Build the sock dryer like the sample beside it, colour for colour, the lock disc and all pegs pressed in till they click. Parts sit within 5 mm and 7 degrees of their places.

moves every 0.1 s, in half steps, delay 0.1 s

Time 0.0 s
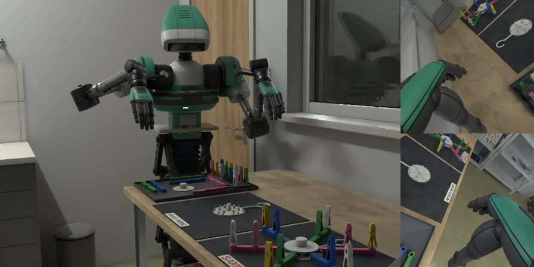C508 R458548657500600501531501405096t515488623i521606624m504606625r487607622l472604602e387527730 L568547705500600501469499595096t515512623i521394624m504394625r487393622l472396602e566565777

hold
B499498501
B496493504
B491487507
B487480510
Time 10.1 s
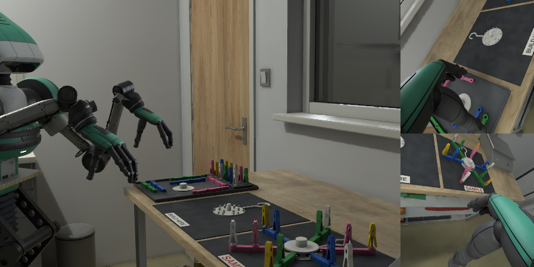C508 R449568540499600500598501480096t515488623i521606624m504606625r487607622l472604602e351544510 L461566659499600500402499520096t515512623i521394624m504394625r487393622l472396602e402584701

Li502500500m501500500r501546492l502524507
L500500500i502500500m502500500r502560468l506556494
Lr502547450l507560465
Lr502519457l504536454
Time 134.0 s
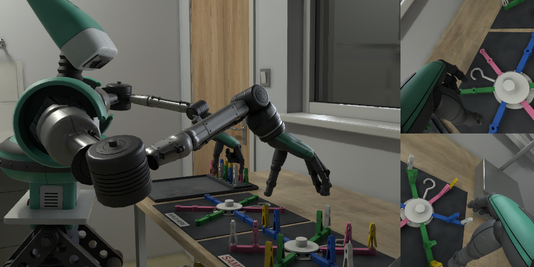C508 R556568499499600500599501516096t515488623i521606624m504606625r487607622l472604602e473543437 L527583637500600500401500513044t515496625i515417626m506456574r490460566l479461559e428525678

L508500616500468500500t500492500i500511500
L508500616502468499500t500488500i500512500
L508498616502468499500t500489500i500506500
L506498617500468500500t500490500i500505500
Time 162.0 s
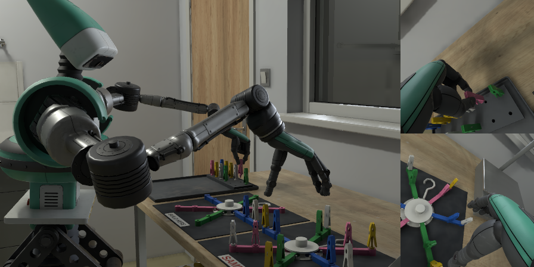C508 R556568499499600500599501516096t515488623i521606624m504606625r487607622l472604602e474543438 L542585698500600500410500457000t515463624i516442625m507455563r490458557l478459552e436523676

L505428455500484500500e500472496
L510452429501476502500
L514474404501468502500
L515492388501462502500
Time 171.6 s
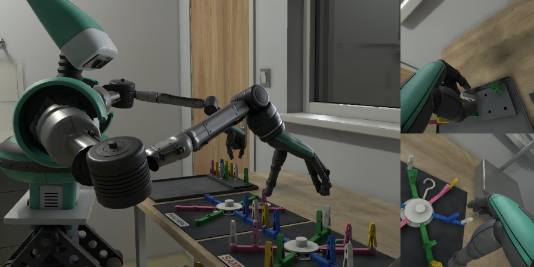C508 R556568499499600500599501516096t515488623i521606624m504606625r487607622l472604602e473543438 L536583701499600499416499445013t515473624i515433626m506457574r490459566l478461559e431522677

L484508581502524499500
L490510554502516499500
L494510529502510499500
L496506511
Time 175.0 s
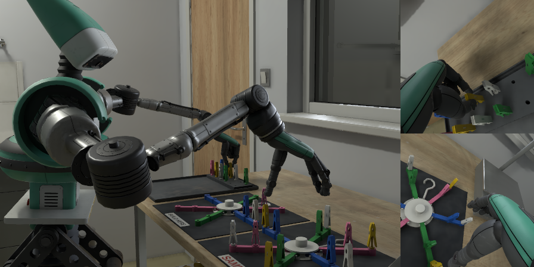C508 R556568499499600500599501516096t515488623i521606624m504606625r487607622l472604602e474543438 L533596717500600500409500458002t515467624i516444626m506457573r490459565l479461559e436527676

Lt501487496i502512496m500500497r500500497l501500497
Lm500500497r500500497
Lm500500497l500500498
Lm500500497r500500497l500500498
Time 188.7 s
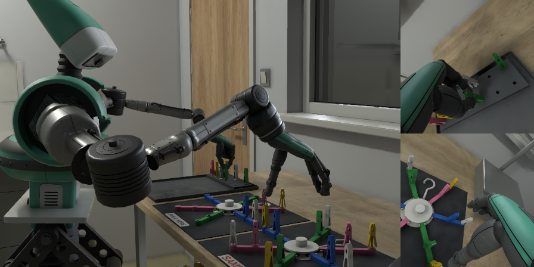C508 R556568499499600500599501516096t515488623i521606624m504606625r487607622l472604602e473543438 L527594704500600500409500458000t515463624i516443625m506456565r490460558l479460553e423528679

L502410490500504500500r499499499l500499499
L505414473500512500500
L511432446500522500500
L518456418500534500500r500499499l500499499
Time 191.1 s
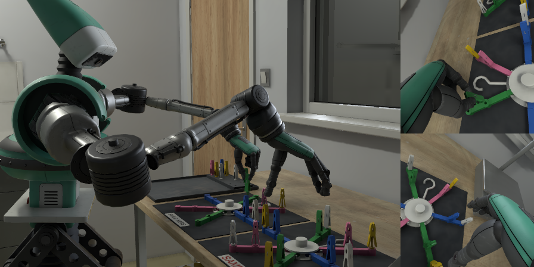C508 R556568499499600500599501516096t515488623i521606624m504606625r487607622l472604602e473542438 L542590635502600500416502554000t515463624i516443625m506455563r490458556l478458551e443526673

L500512500
L499516498
L500516500
L500514500
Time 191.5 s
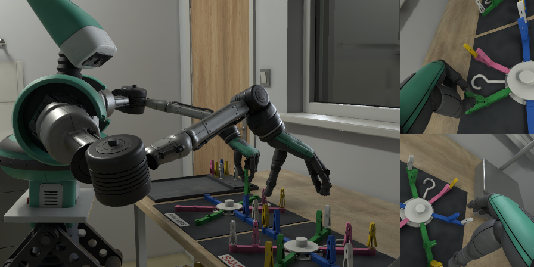C508 R556568499499600500599501516096t515488623i521606624m504606625r487607622l472604602e473542438 L542593635502600500416502555000t515463624i516443625m506455563r490458556l478458551e444527673

L500510500
L498508501500502500500
hold
hold
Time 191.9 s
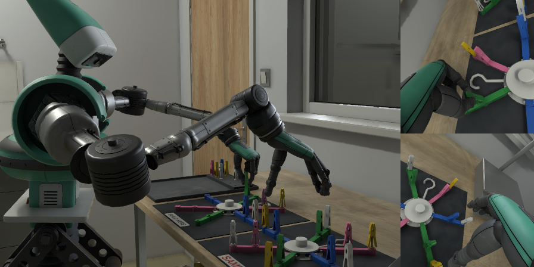C508 R556568499499600500599501516096t515488623i521606624m504606625r487607622l472604602e473542438 L542594635502600500417502555000t515463624i516443625m506455563r490458556l478458551e444528673

L501500502
L501494502
L501496502
L501504502
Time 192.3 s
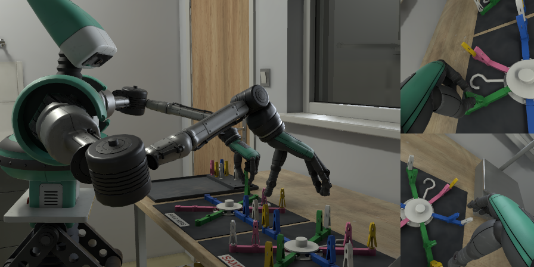C508 R556568499499600500599501516096t515488623i521606624m504606625r487607622l472604602e473542438 L542594635502600500417502555000t515463624i516443625m506455563r490458556l478458551e444528673

L501512502
L500514500
hold
L498512501t505471487r500499500
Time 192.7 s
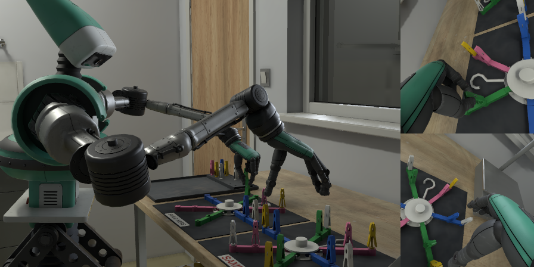C508 R555568499499600500599501516096t515488623i521606624m504606625r487607622l472604602e473542438 L542595635503600500417502555000t515463624i516443625m506455563r490458556l478458551e444528673

hold
hold
L498506501
L498502501
L498496501
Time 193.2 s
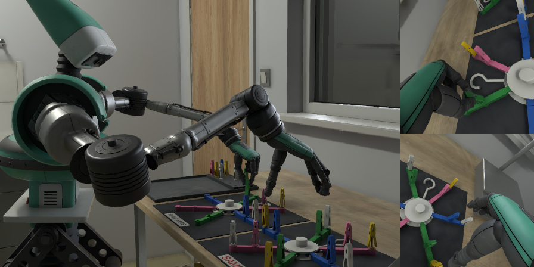C508 R555568499499600500599501516096t515488623i521606624m504606625r487607622l472604602e473542438 L542595635502600500417502555000t515463624i516443625m506455563r490457556l478458551e444528673

L500494500
L500494500
hold
hold
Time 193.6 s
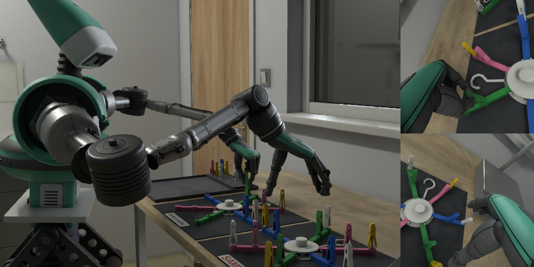C508 R556568499499600500599501516096t515488623i521606624m504606625r487607622l472604602e473542438 L542594635502600500417502555000t515463624i516443625m506455563r490457556l478458551e444528673

L500498500
L500500500
L500506500
L500514500
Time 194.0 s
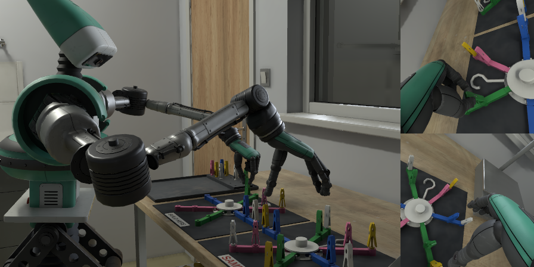C508 R556568499499600500599501516096t515488623i521606624m504606625r487607622l472604602e473542438 L542594635502600500417502555000t515463624i516443625m506455563r490457556l478458551e444528673

L500520500
L498528501
L498528501
L499522503
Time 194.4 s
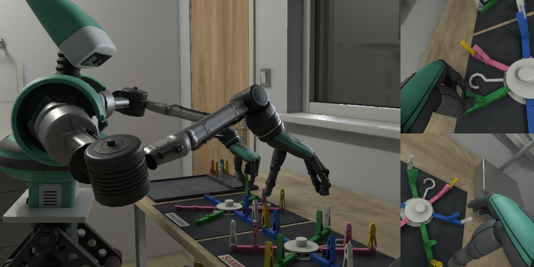C508 R555568499499600500599501516096t515488623i521606624m504606625r487607622l472604602e473542438 L543596635503600499417503555000t515463624i516443625m506455563r490457556l478458551e444529673

hold
hold
L498526501
L498528501
L496528502t504472487
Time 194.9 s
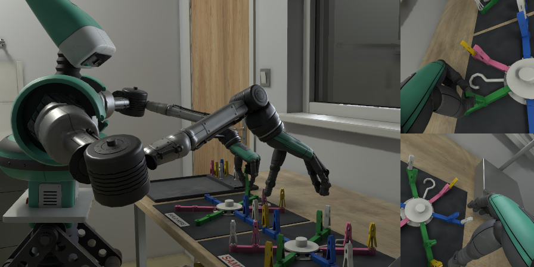C508 R555568499499600500599501516096t515488623i521606624m504606625r487607622l472604602e473542438 L543596635503600499417503555000t515463624i516443625m506455563r490457556l478458551e445529673

hold
L497528504
hold
hold
L497526504t502479491i504522490
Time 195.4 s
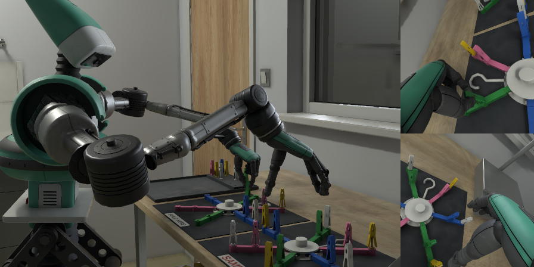C508 R555568499499600500599501516096t515488623i521606624m504606625r487607622l472604602e473542438 L543596635504600499417503555000t515462623i516442625m506455563r490457556l478458551e444529673

L497522504t501493498i502508498
L496514502t500501500i499500500
L498508501i499499500
L500498500t500502500i499499500
L500490500t500502500i500498500
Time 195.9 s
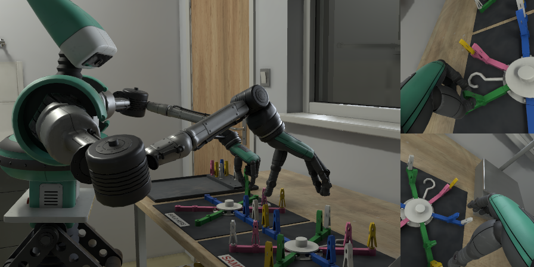C508 R556568499499600500599501516096t515488623i521606624m504606625r487607622l472604602e473542438 L543597635502600500417502555002t515465624i516440626m506455563r490457556l478458551e444529673

L499484498t500506500i499495499m500500502r500501501l500501501
L498476501500498500500t500507500i499494499r500500503
L499462507501496502500m500501507r500501504l501502505e495482503
L499452521499492503500m500503506l501501503e493478503
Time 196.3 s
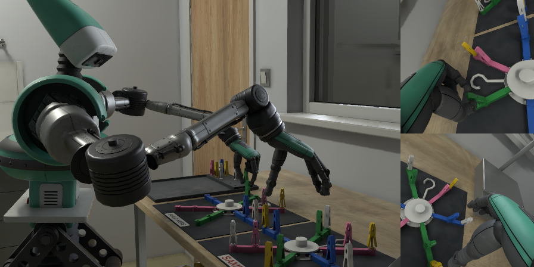C508 R556568499499600500599501516096t515488623i521606624m504606625r487607622l472604602e473542438 L542593635502600500416502554011t515471624i515435625m506455565r490458558l478459552e444528673

L497452544499484503500t500501501i500499501m500501506r500503504l501501506
L495460567501474502500m500500505r500502504
L494476592501462502500l500501504
L493490610500456500500r500500502
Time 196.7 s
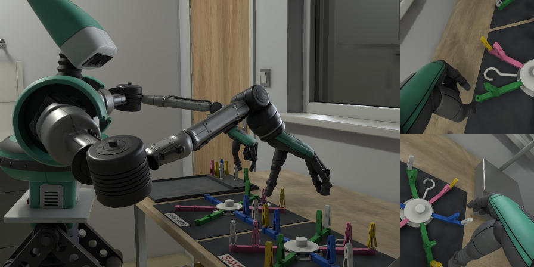C508 R556568499499600500599501516096t515488623i521606624m504606625r487607622l472604602e473543438 L542584646500600500409500541013t515473625i515432626m507457573r490460563l479461558e440525675

L491498618500454500500r500500502
L491502618501452502500
L491500618501452502500e480494505
L492500620500452500500
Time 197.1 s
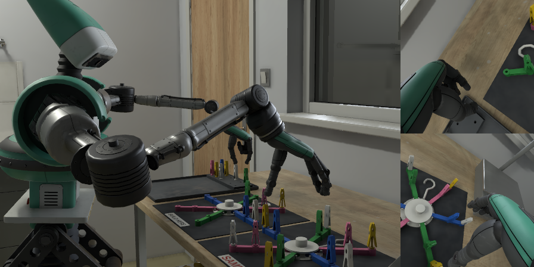C508 R556568499499600500599501516096t515488623i521606624m504606625r487607622l472604602e473543438 L539583675500600500400500502013t515473625i515433626m507457574r490460566l478461559e432525677

L493498619502452499500
L492502615502454499500
L492506602500460500500
L494510583500466500500
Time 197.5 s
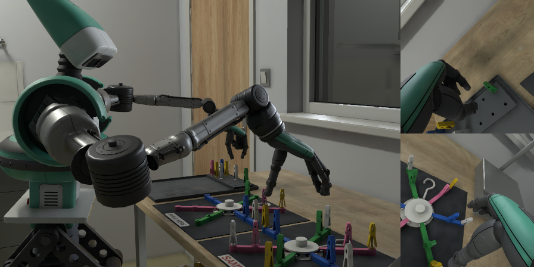C508 R556568499499600500599501516096t515488623i521606624m504606625r487607622l472604602e473543438 L537584700500600499405500469013t515473625i515433626m507457574r490460566l478461559e432526677

L498510555503478501500
L499510530503488501500
L499506512
hold
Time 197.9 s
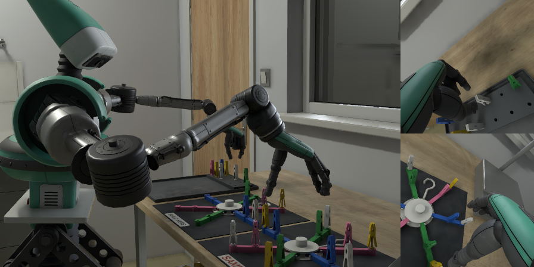C508 R556568499499600500599501516096t515488623i521606624m504606625r487607622l472604602e473543438 L537586708500600500409500458013t515473625i515433626m507457574r490460566l478461559e434526677

hold
hold
hold
L502500499
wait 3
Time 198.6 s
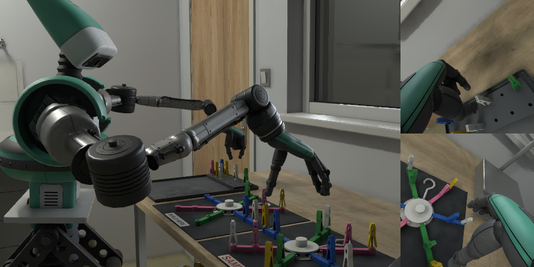C508 R556568499499600500599501516096t515488623i521606624m504606625r487607622l472604602e473543438 L537586708500600500409500458013t515473625i515433626m507457574r490460566l478461559e434526677

L500508500
L500518500500498500500
L500530500
L500536500
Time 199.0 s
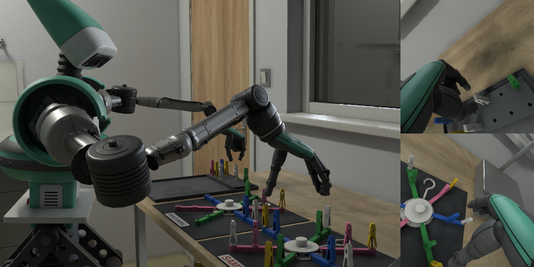C508 R556568499499600500599501516096t515488623i521606624m504606625r487607622l472604602e473543438 L537590708500600500410500457013t515473625i515433626m507457574r490460566l478461559e435527676

L500534500499500498500
L500528500e506502499
L500518500e504498498
L500508500
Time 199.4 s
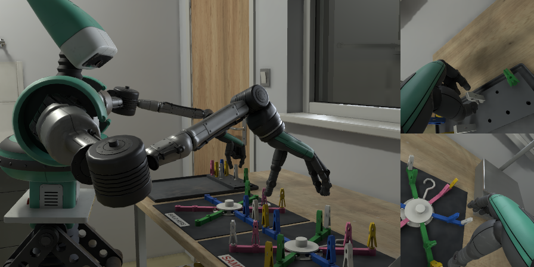C508 R556568499499600500599501516096t515488623i521606624m504606625r487607622l472604602e473543438 L537596708500600500410500457013t515473625i515433626m507457574r490460566l478461559e436528676

L500504500
hold
L500500500
hold
Lt500496500i500505500
Lt500494500i500507500
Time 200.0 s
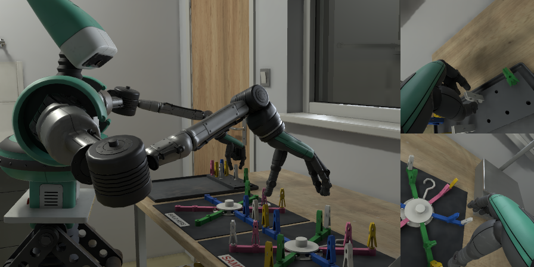C508 R556568499499600500599501516096t515488623i521606624m504606625r487607622l472604602e473543438 L537597708500600500410500457013t515473625i515433626m507457574r490460566l478461559e436528676

Lt500494500i501507500
Lt500494500i501507500
Lt500495500i501507500
hold
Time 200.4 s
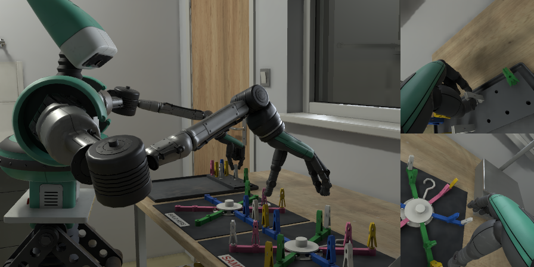C508 R556568499499600500599501516096t515488623i521606624m504606625r487607622l472604602e473543438 L537596708500600500410500457002t515466625i516441626m507457574r490460566l478461559e436528676

Lt501495498i501506498
Lt501490496i501510496m500500498r500499498l501499498
Lt501487495i502512495m500500497r500500497
Lm500500497r500500497l501500497
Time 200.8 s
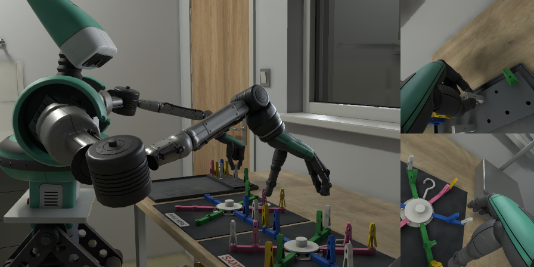C508 R556568499499600500599501516096t515488623i521606624m504606625r487607622l472604602e473543438 L537596708500600500410500457001t515465625i516443626m507457573r490460565l479461559e436528676

Lm500500497r500500497l500500498
Lm500500497r500500497l500500498
Lm500500497r500500497l500500498
L500498500t502486495i503515494m500500497r500500497l501499498
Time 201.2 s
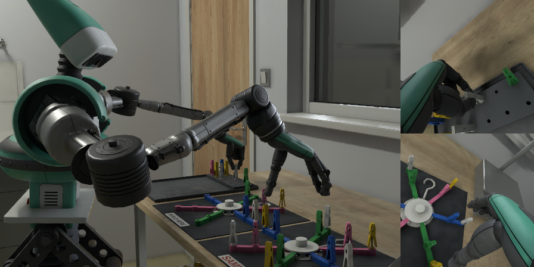C508 R556568499499600500599501516096t515488623i521606624m504606625r487607622l472604602e473543438 L537596708500600500410500457000t515465624i516443626m507456569r490460561l479460555e436528676

L500494500t503476491i504524489m500500497r500499498l500499498
L500484500t504470487i505529485m500500497r500499498l500499498
L499466498t504470486l500499498
L499446498i505530484m500499498r499499498
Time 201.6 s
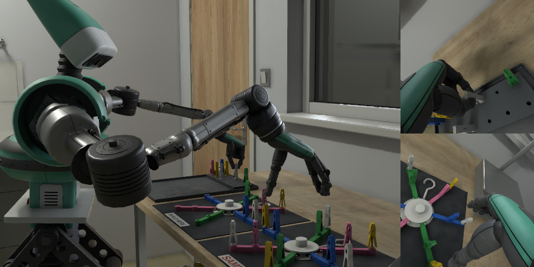C508 R556568499499600500599501516096t515488623i521606624m504606625r487607622l472604602e473543438 L538594708501600500410500457000t515464624i517443626m507456565r491459558l479459553e435527676

L498424496l500499498
L501410488501504502500
L507420468501516502500m500499499r500498499
L511438446500526500500
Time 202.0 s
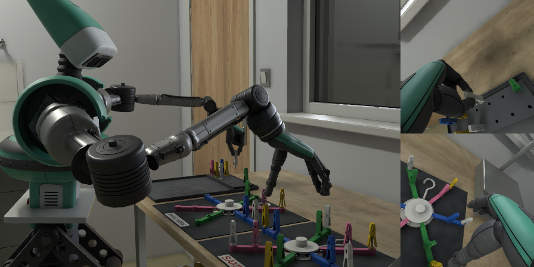C508 R556568499499600500599501516096t515488623i521606624m504606625r487607622l472604602e473543438 L538577706500600500408500460000t514464624i516443626m507455564r490458556l478458551e433524677

L516462419500538500500e498490501
L519484397500548500500e502490499
L523496387499554498500
L523498382499556498500
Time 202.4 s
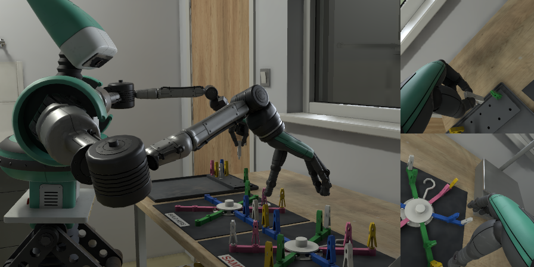C508 R556568499499600500599501516096t515488623i521606624m504606625r487607622l472604602e473543438 L541571687500600500401500489000t514464624i516443626m507455563r490457556l478458551e434522676

L525500381500556500500
L523502382500554500500
L521506388499552498500e540496487
L519512397499548498500
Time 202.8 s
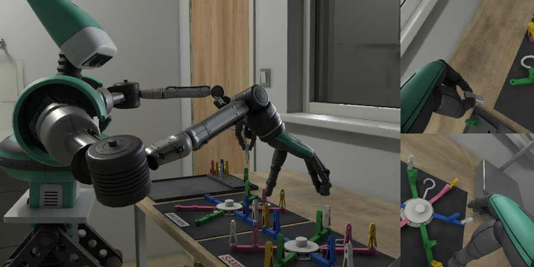C508 R556568499499600500599501516096t515488623i521606624m504606625r487607622l472604602e473543438 L547571662501600501405501530000t514464624i516443626m507455563r490457556l478458551e441522674

L515532421499538498500
L511552446500526500500
L507566472500514500500
L502568490t506471486
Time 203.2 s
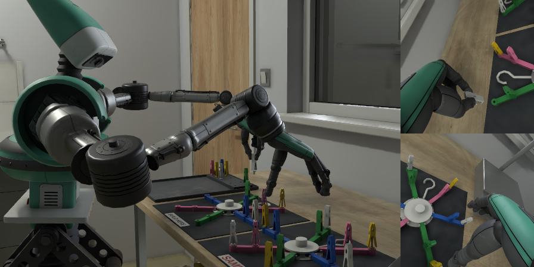C508 R556568499499600500599501516096t515488623i521606624m504606625r487607622l472604602e473543438 L550579646502600501416501554000t514464624i516443626m507454563r490457556l478458551e448525671

L499554498
L498536501
L500518500
hold
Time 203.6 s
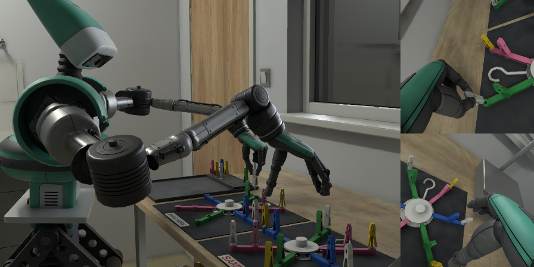C508 R556568499499600500599501516096t515488623i521606624m504606625r487607622l472604602e473543438 L550590646502600500416501554000t515464624i516443625m507454563r490457556l478458551e448529671

hold
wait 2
L498498501
L499498503
L499498503
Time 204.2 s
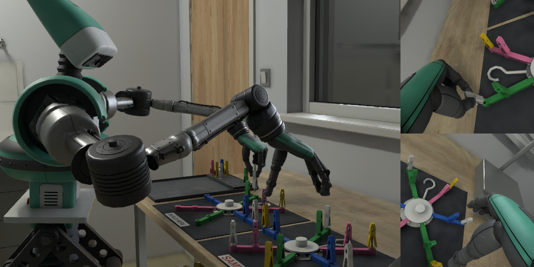C508 R556568499499600500599501516096t515488623i521606624m504606625r487607622l472604602e473543438 L550590646502600500416501554000t515464624i516443625m507454563r490457556l478458551e448529671

hold
hold
L500500500497500499500
L500504500495500498500
L500510500496500497500
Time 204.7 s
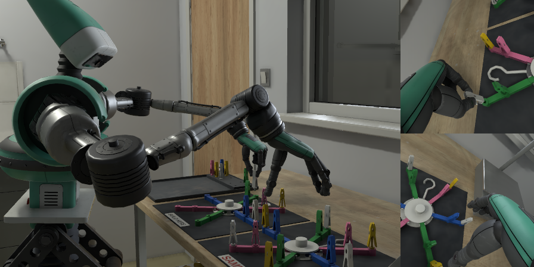C508 R556568499499600500599501516096t515488623i521606624m504606625r487607622l472604602e473543438 L550590646502600499416503554000t515464624i516443625m507454563r490457556l478458551e448529671

L498514501e498500501
L500516500e502498499
L500514500
L500512500
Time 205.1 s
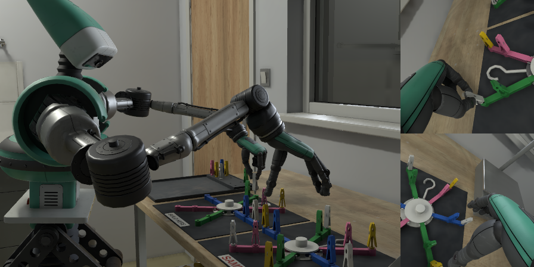C508 R556568499499600500599501516096t515488623i521606624m504606625r487607622l472604602e473543438 L550593646503600498416504554000t515464624i516443625m507455563r490457556l478458551e448529671

L500510500
hold
L498506501
hold
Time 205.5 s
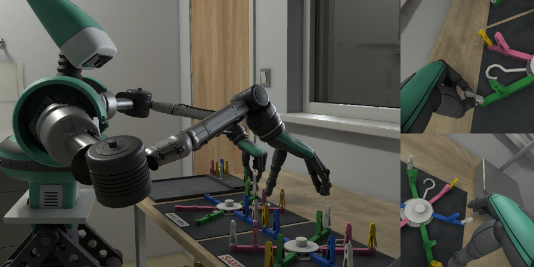C508 R556568499499600500599501516096t515488623i521606624m504606625r487607622l472604602e473543438 L550595646504600498416504554000t515464624i516443625m507455563r490457556l478458551e448530671

hold
L498510501
L498518501
L498524501
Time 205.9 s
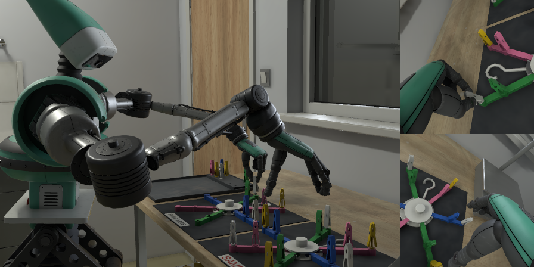C508 R556568499499600500599501516096t515488623i521606624m504606625r487607622l472604602e473543438 L550595646504600498416504554000t515464624i516443625m507454563r490457556l478458551e448530671

L498528501
L498528501
hold
hold
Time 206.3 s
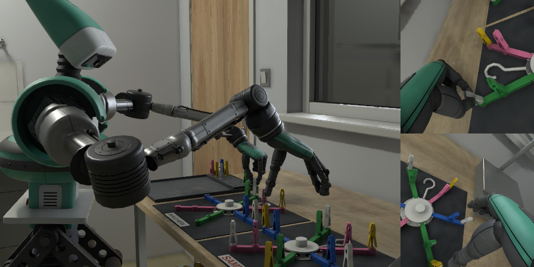C508 R555568499499600500599501516096t515488623i521606624m504606625r487607622l472604602e473543438 L550597646505600498416505554000t515463624i516443625m507455563r490457556l478458551e448531671

L496516502t504478491i505523489
L498512501t501492498i501508497
L498508501t500501500i500499500
L498502501t500501500i500499500
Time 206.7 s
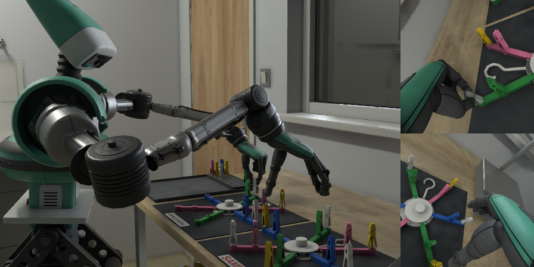C508 R556568499499600500599501516096t515488623i521606624m504606625r487607622l472604602e473543438 L550597646504600498416504554001t515464624i516442626m507454563r490457556l478458551e448531671

L498500501t500502500i500499500
L500494500t501502500i500499500
L500482500t500506500i499495500m500500502r500501501l500501501
L499470503501500502500t500508500i499492499m500499504r500501502
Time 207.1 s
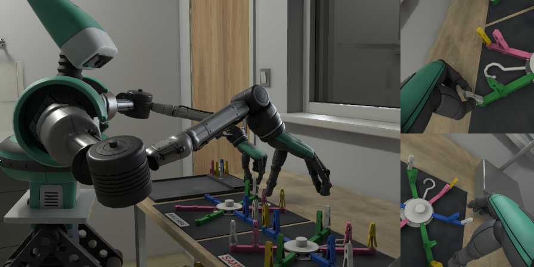C508 R556568499499600500599501516096t515488623i521606624m504606625r487607622l472604602e473543438 L550595646503600498416504554006t515468624i516439626m507455563r490457556l478458551e448530671

L495456513502496504500t500505500i499494499m500501505r500502506l501502505
L492446529502490504500i500497500m499502507r500501504l500501504
L484452554502484504500r500501507l501501506e472478511
L478466582502476504500m500501504e467484514
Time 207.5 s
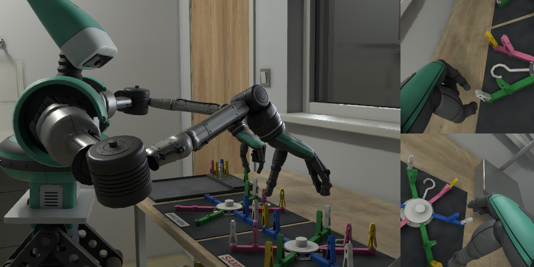C508 R556568499499600500599501516096t515488623i521606624m504606625r487607622l472604602e473543438 L548585652501600500412501548013t515473624i515433625m506456571r490459562l478460556e445527673

L470484603501468502500m500500502r500501503l501501503e457492517
L466496617500464500500m500500502r500500502
L466500621500464500500m500500502r500500501l500500501
L466500621501464502500
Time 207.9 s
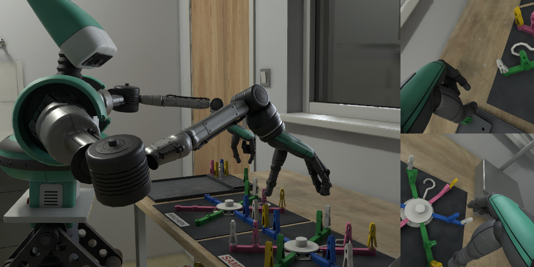C508 R556568499499600500599501516096t515488623i521606624m504606625r487607622l472604602e473542438 L542583673501600500404501528013t515473624i515433626m506457573r490460566l479461559e437526676

L467500620500464500500
L467500619500464500500
L465500619500464500500
L466498621500464500500e496496502
